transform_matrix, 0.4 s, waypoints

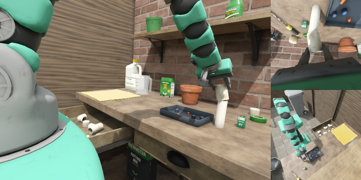R 698 -51 322, 76 -3 -65, -18 95 -25, 40. Camera 38 -310 398, 64 75 -16, 77 -64 4
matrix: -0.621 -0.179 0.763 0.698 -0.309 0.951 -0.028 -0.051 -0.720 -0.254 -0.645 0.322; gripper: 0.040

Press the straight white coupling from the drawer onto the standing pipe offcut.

matrix: -0.639 -0.107 0.762 0.698 -0.201 0.979 -0.031 -0.059 -0.743 -0.172 -0.647 0.321; gripper: 0.030
